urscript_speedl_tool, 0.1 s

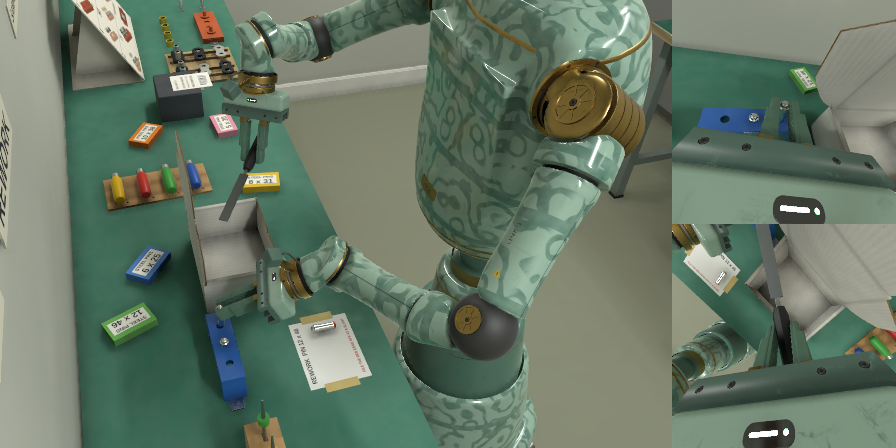R -132 742 1048, -8 95 -31, -97 0 25, 18. L -164 881 797, -90 43 -10, -11 0 99, 13. Base. Camera 984, 2 65 76, 100 -3 0

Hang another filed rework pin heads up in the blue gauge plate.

speedl(in_tool([0.000, 0.000, 0.000, 0.00, 0.00, 0.00]), a=5) # right
rq_move(255) # right
speedl(in_tool([-0.012, 0.018, 0.021, 0.00, 0.00, 0.00]), a=5) # left
rq_move(255) # left
set_base([0.000, 0.000, 0.00])
